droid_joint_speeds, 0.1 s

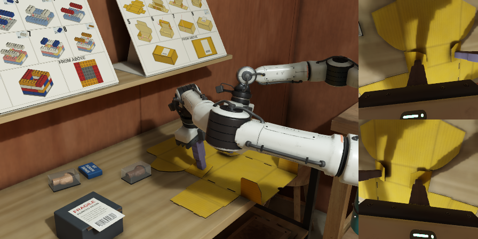R joints 95 14 -102 56 -67 75 -143, 593 -48 26, -1 28 -96, 1 -96 -28, 0. L joints 96 23 -102 61 112 -75 35, 593 108 26, 0 -28 -96, 1 -96 28, 0. Torso joints 329. Base. Camera -82 975 618, 62 -69 -37, -74 -67 1

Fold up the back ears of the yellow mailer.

[0.03, 0.07, 0.01, 0.06, 0.01, 0.03, -0.01, 1.00, 0.03, 0.03, 0.02, -0.01, 0.01, -0.06, -0.03, 1.00, 0.000, 0.000, 0.000, 0.00]
